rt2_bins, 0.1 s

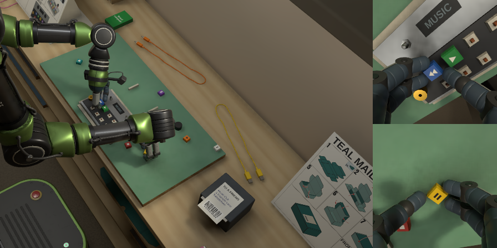R 444 -241 38, 0 0 -100, -14 -99 0, 19, tips 0 -19 146, 12 18 147, -12 18 147. L 415 -14 63, 0 0 -100, -70 -71 0, 15, tips 0 17 145, 12 -14 147, -12 -15 147. Base. Camera -6 -851 1215, 42 42 -80, 80 -60 10

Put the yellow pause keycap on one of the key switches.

0 128 128 128 128 128 128 255 128 129 128 128 126 128 128 127 128 128 128 130 128 128 128 220 128 128 128 128 128 128 128 128 128 128 128 128
